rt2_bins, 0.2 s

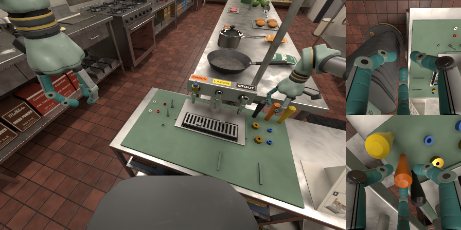R 584 -495 912, 0 0 -100, -17 99 0, 41, tips 0 -28 146, 25 14 147, -25 14 147. L 375 228 1147, 0 0 -100, 98 17 0, 28, tips 0 22 147, 19 -11 146, -19 -11 146. Base. Head 0 48. Camera 105 -1 1382, 67 0 -75, 0 -100 0

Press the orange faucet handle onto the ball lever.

0 128 128 128 128 128 124 207 128 127 127 128 128 127 128 128 127 128 128 128 128 128 128 206 128 128 128 128 128 128 128 128 128 128 128 128 128 128
